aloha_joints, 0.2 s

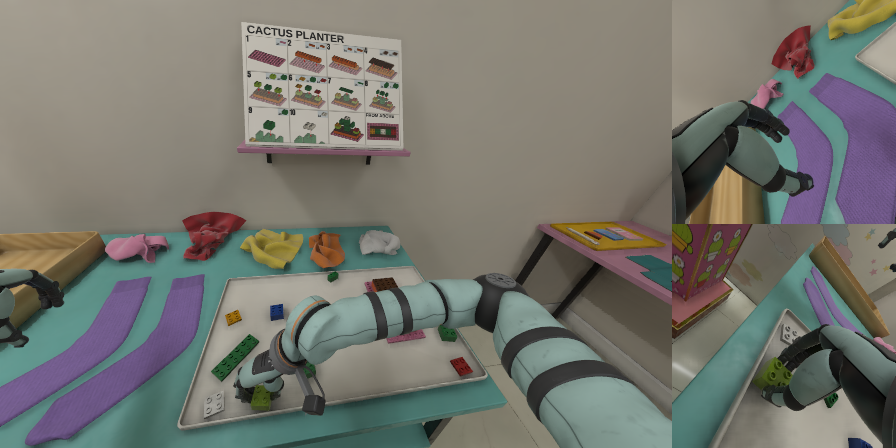R joints 83 44 -74 116 84 -59 30, 419 32 24, 0 0 -100, 21 98 -1, 26, tips 13 20 104, 17 59 105, 3 59 105. L joints 138 98 -122 119 -120 64 -141, 522 337 186, 0 0 -100, -100 -8 0, 53, tips 13 -6 104, 18 -72 106, 3 -72 105. Torso joints 165. Base. Head -15 18. Camera 209 -22 502, 83 -24 -51, -25 -97 6
[2.402, 1.716, -2.129, 2.083, -2.090, 1.118, -2.455, 0.66, 0.013, -0.006, 0.104, 0.018, -0.072, 0.106, 0.003, -0.072, 0.105, 1.452, 0.770, -1.298, 2.025, 1.473, -1.030, 0.531, 0.32, 0.013, 0.020, 0.104, 0.017, 0.059, 0.105, 0.003, 0.059, 0.105, 0.165, 0.000, 0.000, 0.000, -0.257, 0.310]

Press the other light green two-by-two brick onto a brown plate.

[2.402, 1.716, -2.129, 2.083, -2.090, 1.118, -2.455, 0.66, 0.013, -0.007, 0.105, 0.018, -0.072, 0.106, 0.003, -0.072, 0.105, 1.461, 0.774, -1.294, 2.030, 1.484, -1.035, 0.535, 0.14, 0.015, 0.044, 0.096, 0.017, 0.044, 0.101, 0.003, 0.049, 0.102, 0.165, 0.000, 0.000, 0.000, -0.257, 0.311]
